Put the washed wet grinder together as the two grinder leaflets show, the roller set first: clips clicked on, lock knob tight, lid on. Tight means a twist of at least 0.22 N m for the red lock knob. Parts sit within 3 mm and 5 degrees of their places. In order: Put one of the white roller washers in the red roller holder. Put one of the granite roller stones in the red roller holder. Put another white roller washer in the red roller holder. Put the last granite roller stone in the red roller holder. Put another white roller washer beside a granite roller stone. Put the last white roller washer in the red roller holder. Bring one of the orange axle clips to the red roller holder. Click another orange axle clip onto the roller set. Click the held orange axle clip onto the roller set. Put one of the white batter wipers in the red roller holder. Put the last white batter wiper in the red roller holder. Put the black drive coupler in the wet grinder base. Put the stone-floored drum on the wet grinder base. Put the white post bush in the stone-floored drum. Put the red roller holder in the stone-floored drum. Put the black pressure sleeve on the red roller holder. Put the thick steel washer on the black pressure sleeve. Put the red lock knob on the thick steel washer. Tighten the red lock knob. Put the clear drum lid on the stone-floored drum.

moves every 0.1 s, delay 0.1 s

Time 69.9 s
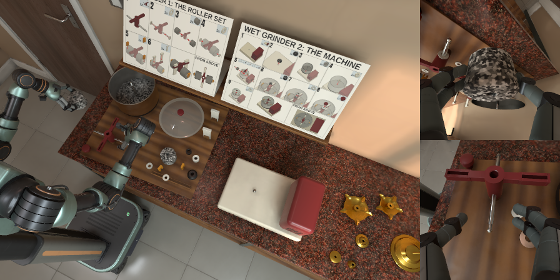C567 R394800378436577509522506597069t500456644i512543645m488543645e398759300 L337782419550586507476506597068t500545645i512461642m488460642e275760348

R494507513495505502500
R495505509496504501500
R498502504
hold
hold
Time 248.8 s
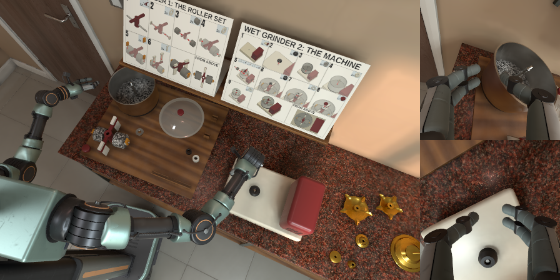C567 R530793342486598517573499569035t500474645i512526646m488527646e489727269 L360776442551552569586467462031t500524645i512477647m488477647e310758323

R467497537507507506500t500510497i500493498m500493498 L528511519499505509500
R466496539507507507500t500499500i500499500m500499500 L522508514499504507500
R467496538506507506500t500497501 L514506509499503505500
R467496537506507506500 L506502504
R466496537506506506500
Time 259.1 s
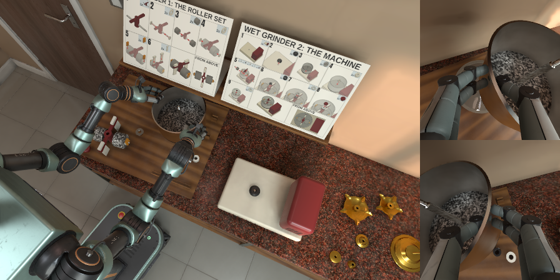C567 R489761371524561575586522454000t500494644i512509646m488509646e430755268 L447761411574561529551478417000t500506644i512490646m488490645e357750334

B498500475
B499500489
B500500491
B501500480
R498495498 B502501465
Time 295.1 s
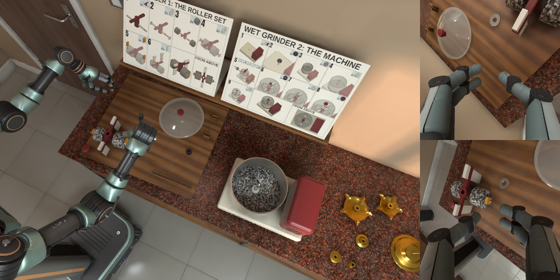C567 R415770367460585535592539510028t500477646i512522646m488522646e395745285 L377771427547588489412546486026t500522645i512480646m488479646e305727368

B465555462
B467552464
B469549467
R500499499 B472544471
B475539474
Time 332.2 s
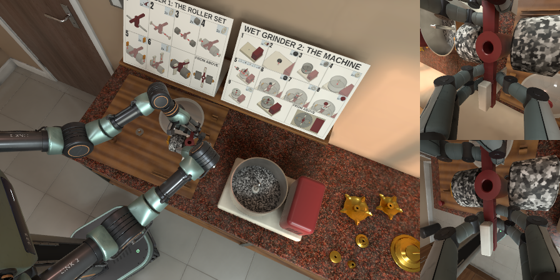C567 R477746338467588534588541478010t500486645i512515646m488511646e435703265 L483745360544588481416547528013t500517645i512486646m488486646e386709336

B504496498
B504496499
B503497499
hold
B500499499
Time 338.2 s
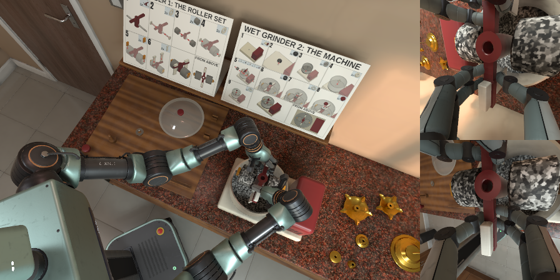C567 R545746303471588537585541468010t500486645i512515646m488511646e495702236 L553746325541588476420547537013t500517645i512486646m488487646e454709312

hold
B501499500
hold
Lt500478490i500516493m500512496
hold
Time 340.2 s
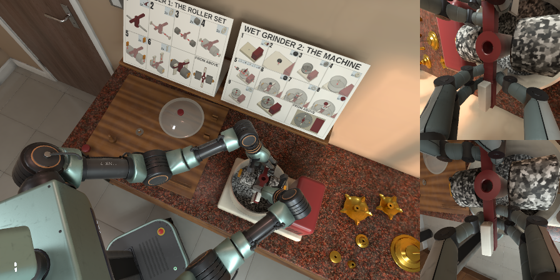C567 R547753304473590535587538468010t500486645i512515646m488511647e497700236 L555752326544586475421551535013t500516645i512486646m488487647e453711313

hold
hold
hold
L498496499
R497495497
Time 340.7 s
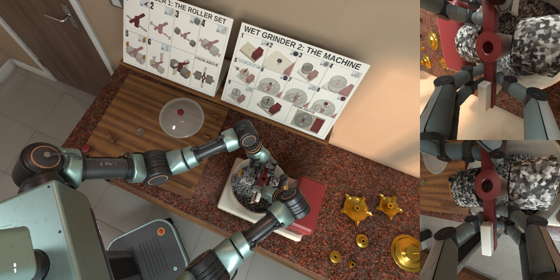C567 R547753304473590535587538468010t500486645i512515646m488511647e497701236 L555752326544586475421551535013t500516645i512486646m488487647e453711313

hold
hold
hold
R497495498
Lm500513495
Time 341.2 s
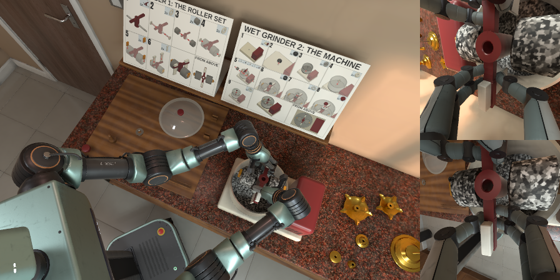C567 R547753304474590535587538468010t500486645i512515646m488511646e497701236 L555752326544586475421551535013t500516645i512486646m488487647e454711313

hold
R497497498 L498497500
R497499498500500499500 L498499500
R497500498 L497500500500500499500
R497501498 L497501500
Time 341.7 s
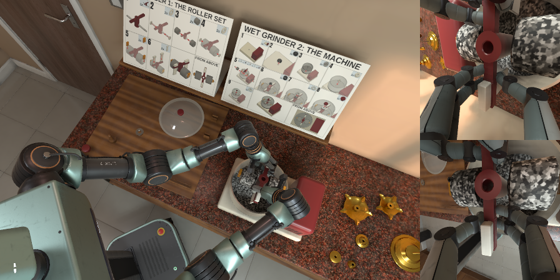C567 R547753304474590535587537468010t500486645i512515646m488511647e497701236 L555753326544586475422551535012t500516645i512486646m488487647e454711313

R497501498 L497501500
R497501497500500499500 L497501499
R497501497 L497501499
R497501497 L497501499
R498500497 L498500499
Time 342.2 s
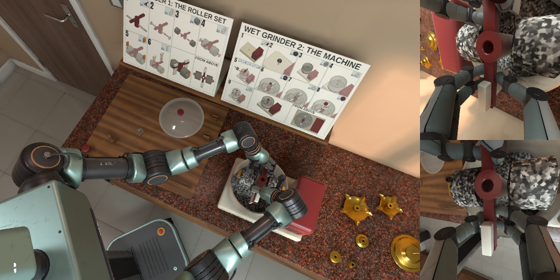C567 R547756304475590535587537468010t500486645i512515646m488511647e496702236 L555756326545586475422551535012t500516645i512487646m488487646e453711313

R498500497 L498500499
R498500498 L498499499
R497499498 L497499499
R497499497 L497499499
R497499497 L497499499
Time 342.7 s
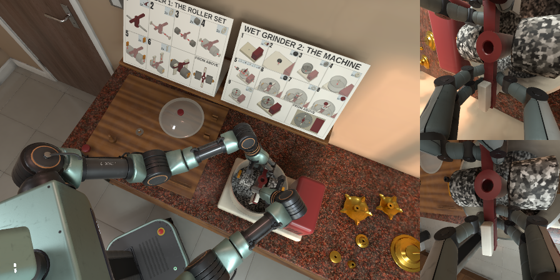C567 R547759305475590535587537468010t500486645i512515646m488511647e497701236 L555759326545586475422551535012t500516645i512487646m488487646e453711313

R497498498 L497498499
R497498498 L497498500
R497499498 L497499500
R497500498 L497500499
R497499498 L497499499
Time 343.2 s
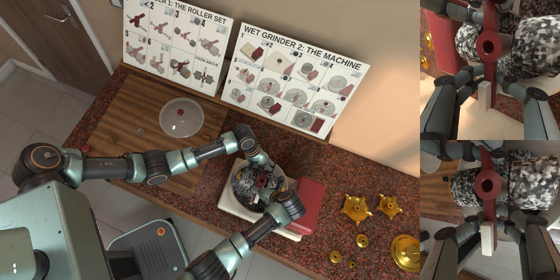C567 R547761304475590535587537468010t500486645i512515646m488511647e497701236 L555760326545586475422552535012t500516645i512487646m488487646e453712313

hold
L497496499
Rt500519491m500487495
hold
hold
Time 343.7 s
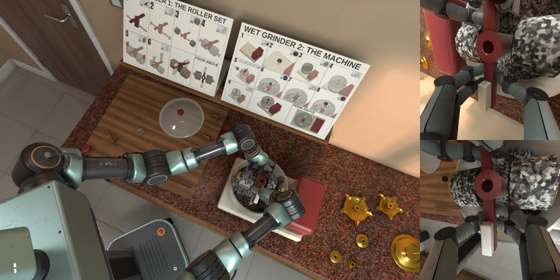C567 R547761304475590535587537468010t500486645i512515646m488511647e497701236 L555761326545586475422551535012t500516645i512487646m488487646e453712313

hold
hold
R496495498
hold
hold
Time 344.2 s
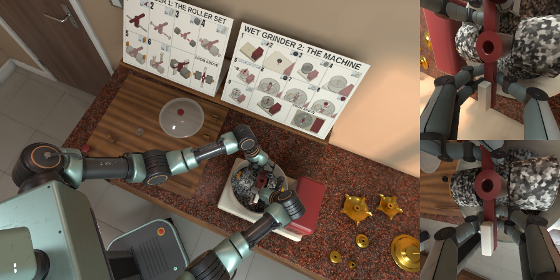C567 R547761305475590535587537468010t500486645i512515646m488511647e497701236 L555761326545586475422551535012t500516645i512487646m488487646e453712313

R497495497
hold
R497500497e503501500 L497500499e502502502
R497508498e503509500 L497509500e502510502
R497516498e503515500 L497517500e502517502
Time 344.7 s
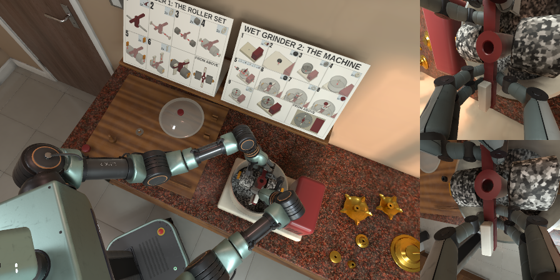C567 R547762304475590535587537468010t500486645i512515646m488511647e497702236 L555762326545586475422552535012t500516645i512487646m488487646e453713313

R497521498e504517500 L498521500e502518502
R497524498e504517500 L497524500e502519502
R497521498e504516500 L497521499e502518502
R497517497e503516500 L497518499e502517502
R497515497e503516500 L497515499e503517502
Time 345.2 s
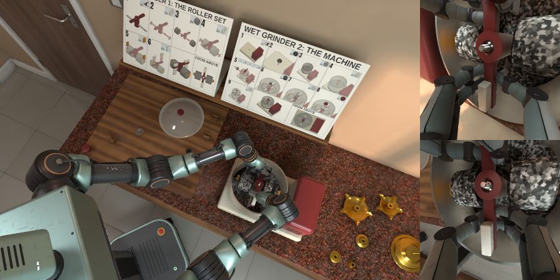C567 R547777305475590535587537468010t500486645i512515646m488511647e497714236 L555777326545586475422552535012t500516645i512487646m488487646e453725314

R497512498e502518500 L497511499e503518502
R497504498e502511501 L498504500e503510502
Re502501500 Le503500502
hold
hold
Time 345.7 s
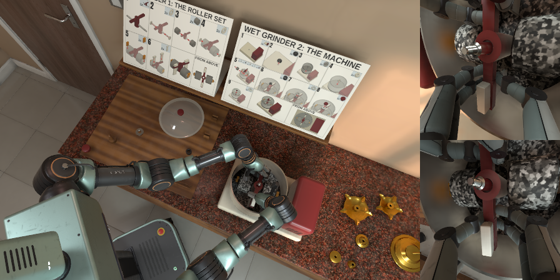C567 R547782304475590535587537468009t500486645i512515645m488511647e497723236 L555782326545585475422552535009t500514644i512487645m488488646e453733314

hold
R497496498 L497496499
hold
hold
R497496498
hold
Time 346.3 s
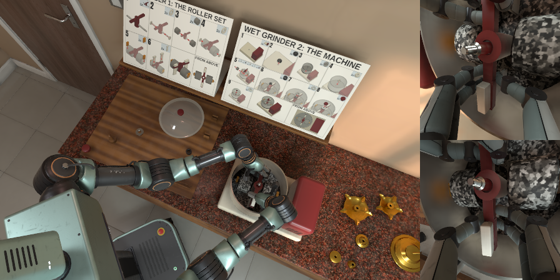C567 R547782304475590535587537468009t500486645i512515645m488511647e497723236 L555782326545586475422552535009t500514644i512487645m488488646e453733313

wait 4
R497498498t500512495i500487495m500493497 L497498499t500488495i500509497m500508497
Rt500502499i500498499m500499499 Lt500498499i500502499m500501499
Rt500499500i500501500m500501500 Lt500501500i500499500m500499500
Rt500497500i500502500m500502500 Lt500502500i500498500m500498500
Rt500496500i500502500m500502500 L498498499t500503500i500497500m500497500
Rt500495500i500504500m500507500 Lt500503500i500497500m500496500
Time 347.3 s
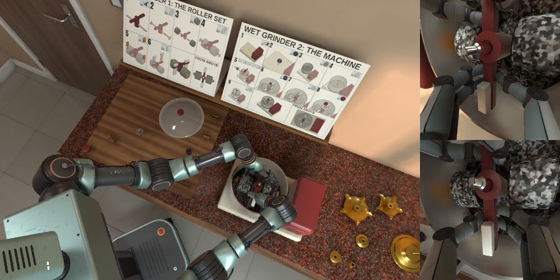C567 R547782304475590535587537468014t500484645i512518646m488514647e497722236 L555782326545586475422552535014t500516645i512485646m488486647e453733314

Rt500496500i500506500m500508499
Rt500497500i500504500m500506499 Lt500501499
Ri500500501m500502500
Ri500497501 Lt500501500i500499500m500497500
R498495499 L498496499t500501501i500498500
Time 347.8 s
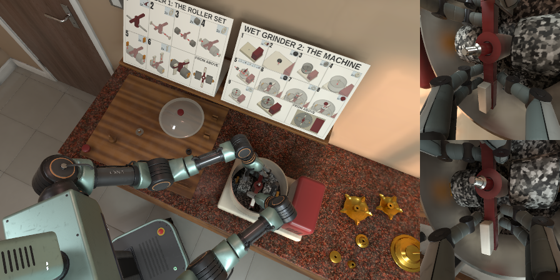C567 R547782304475590535587537468026t500479645i512522646m488521646e497722236 L555782326545586475422551535020t500520644i512482646m488482647e453733314

R498488499 L498488500t500501501
R497481499 L499480499t500501501
R497476499 L499474499500500499500
R497475499m500498499 L499475499
R498479499m500497499 L499480499
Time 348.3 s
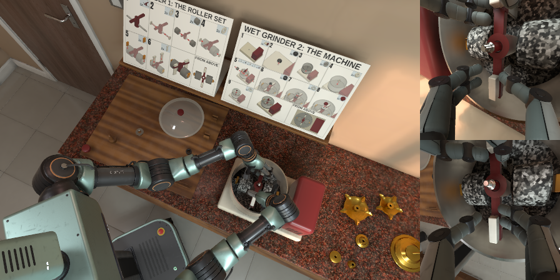C567 R546773304475590535587537468025t500478645i512520647m488522647e496723236 L555773326546585475422552535025t500522646i512480646m488480647e453733313

R499485499m500499500 L499486499
R499492499 L499492500
hold
hold
hold
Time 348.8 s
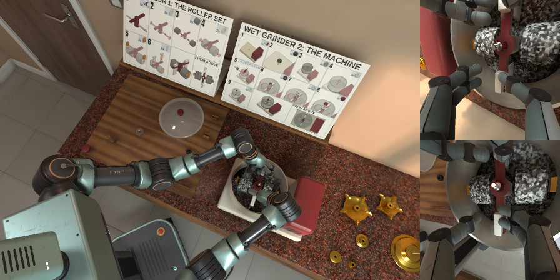C567 R546768304475590535587537468025t500478645i512520647m488521647e496722237 L555768326546585475422552535025t500522646i512480646m488480647e454732313

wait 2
R500500499
R501500499 L499500500i500499501
hold
R499499499
L499498499
hold
R501496497501500498500 L494496502t500508500i500493500m500492500
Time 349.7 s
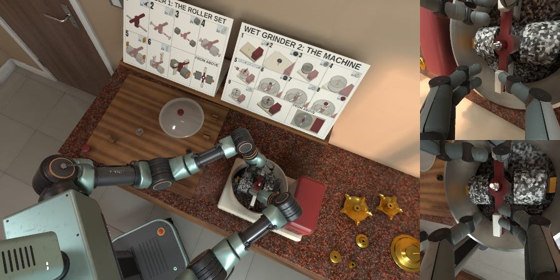C567 R547769304475590535587537468025t500478645i512520647m488521647e497722237 L555769326546585475422552535025t500522646i512479647m488480647e454731314

R506491493503501495500 L486492509500500501500i500492500m500491500
R509488491504501494500 L476488516500501502500t500507500m500493500
R508489492504501495500 L468486521499501502500
R505492495502500496500 L461490524500500503500
R502496498501500498500 L457496525501500503500
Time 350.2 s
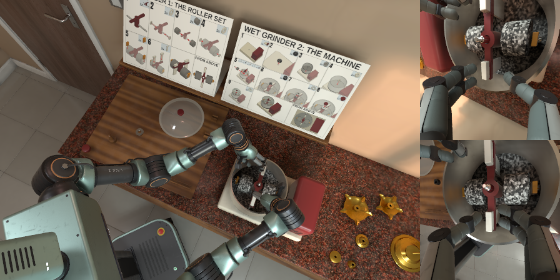C567 R551765301483590540590531468025t500478645i512520647m488521647e495726234 L544764334543586474421550536041t500530646i512471647m488471647e449736317

L454503525501500504500
L454511523502499505500
L454516520502499505500
L454520518503499505500
L456522517503499506500
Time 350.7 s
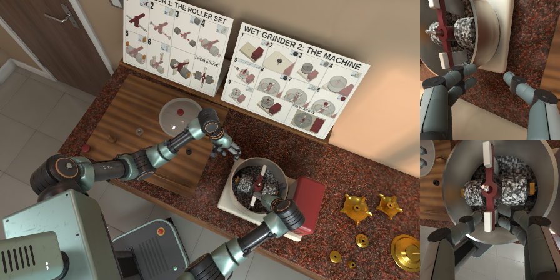C567 R552764301484590541590531469025t500478645i512520647m488521647e496726234 L519769347537590478417543536042t500530646i512471647m488471647e433746326

L456525516503499507500
L458524514503499506500
L457525514503499507500
L457525514503499507500
L455525514504498507500
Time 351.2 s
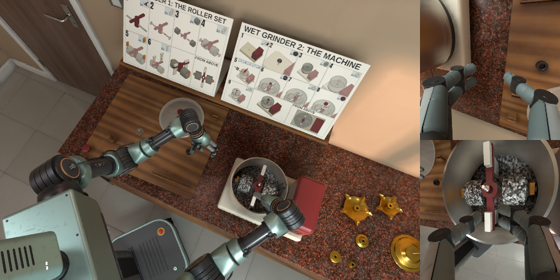C567 R552764301483590541590531469025t500478645i512520647m488521647e496726234 L494783355526595484412530536042t500530646i512471647m488471647e413753332

L455524513504498507500
L456523512504499507500
L455523512505499507500
L454522512505498507500
L454520511504498507500
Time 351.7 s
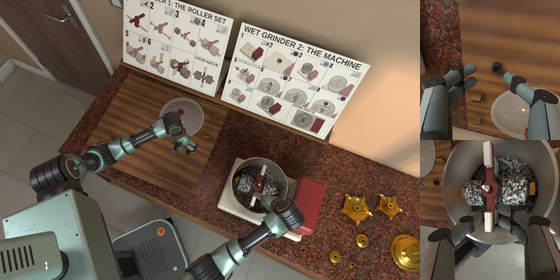C567 R552764301483590541590531469025t500478645i512520647m488521647e496726234 L469797363513599492408515535042t500530646i512471647m488471647e392753336

L453519511505499507500
L455518510505499507500
L461515508504499506500
L469511506503499505500
L477507504502500504500
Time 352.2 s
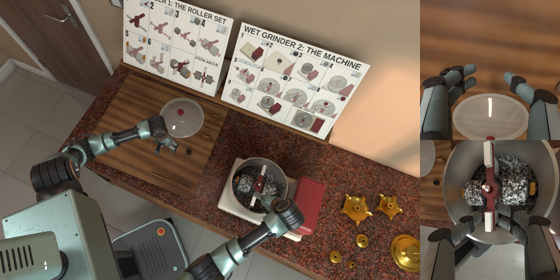C567 R551764301484590541590531469025t500478645i512520647m488521647e496726234 L446807369501600500406501534042t500530646i512471647m488471647e372748340

L486504502502500502500
L494501501501500501500
hold
L500499499
hold
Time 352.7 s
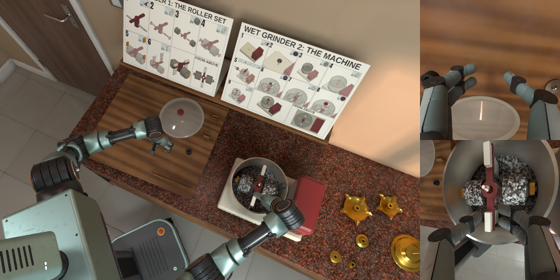C567 R552764301484590541590531469025t500478645i512520647m488521647e496726234 L441809370498600502406498534042t500530646i512471647m488471647e367745342

R499497498 L499497499
R499492498e501492500 L499492499e501494500
R499486499e501484500 L499486499e502488499
R499480499e501479501 L500479499e502482499
R498475498e501477501 L500475498e501479501
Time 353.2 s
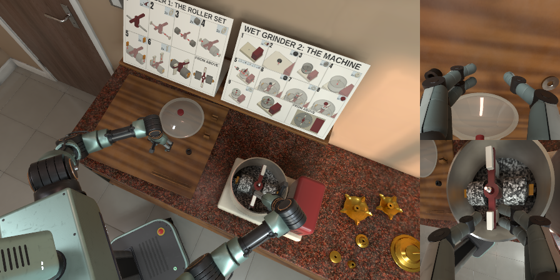C567 R552760301484590541590531469025t500478645i512520647m488521647e496723234 L441805370498600502406498534042t500530646i512471647m488471647e367742342

R499472498e502476501 L499472498e500477502
R499475498e502476501 L499475499e501479501
R499478499e501477500 L500478499e502480499
R500479499e501477500 L500479499e502481499
R500478498e502477500 L499478499e501480500
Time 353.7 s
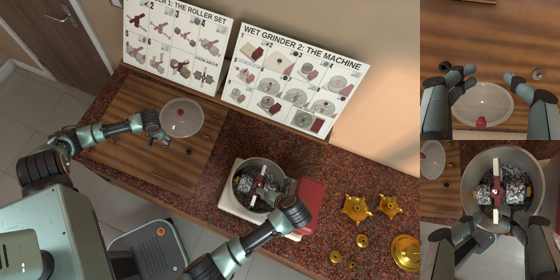C567 R551747301484590541590531469025t500478645i512520647m488521647e496711234 L441792370498600502406498534042t500530646i512471647m488471647e367730342

R499478498e501478500 L499478499e502480499
R499480498e501478500 L499479498e502481499
R499478499e501477501 L500478499e502481499
R499478498e501477500 L499479499e502481499
R499480498e501477500 L499480499e502481498
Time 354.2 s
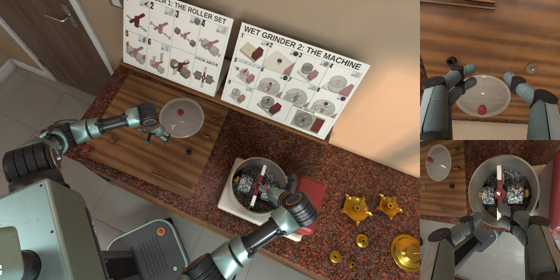C567 R551735301484590541590531469025t500478645i512520647m488521647e496700234 L441780370498600502406498534042t500530646i512471647m488471647e367718342

R499484498e501478500 L499483498e503483496
R499489498e501484500 L500488498e503489497
hold
hold
hold
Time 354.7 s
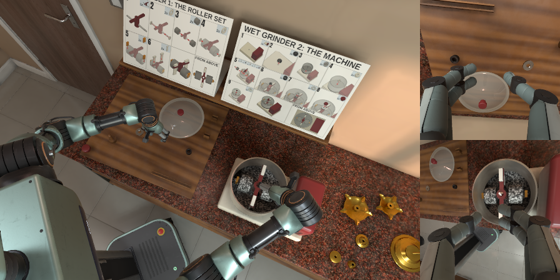C567 R551730301483590541590531469025t500478645i512520647m488521647e496691234 L441774370498600502406498534042t500530646i512471647m488471647e367711341

hold
L499498499
B501500498
B504498487
B510494470
